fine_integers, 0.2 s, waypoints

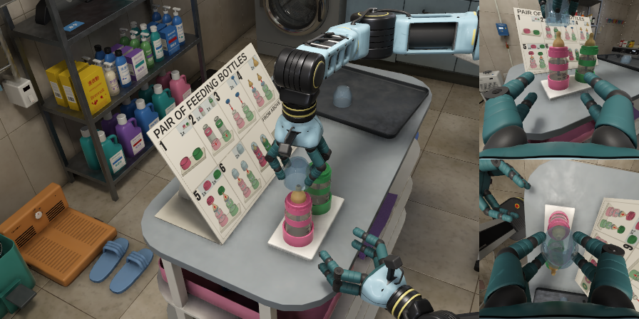R 534 -82 204, 0 0 -100, 89 -45 0, 38, tips 19 -26 130, 19 28 131, -19 27 131, -19 -26 131. L 466 24 78, 52 -86 0, -86 -52 0, 72, tips 19 44 131, 19 -44 131, -19 -44 131, -19 44 131. Base. Camera 666 613 832, -2 -77 -64, -99 9 -7
53433,-8219,20372,26777,16389,69,3764,1886,-2611,13050,1857,2773,13083,-1857,2740,13081,-1857,-2581,13085,46628,2374,7767,15983,-9020,15936,7191,1862,4385,13124,1857,-4426,13140,-1857,-4432,13146,-1857,4400,13094,0,0,0

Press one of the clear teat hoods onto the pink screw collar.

53428,-8208,20343,26791,16395,68,2274,1796,-691,12445,1957,-511,11788,-1757,-443,11790,-1757,428,11882,46625,2363,7768,15987,-9023,15936,7198,1862,4469,13150,1857,-4410,13141,-1857,-4491,13128,-1857,4406,13087,-2,1,2
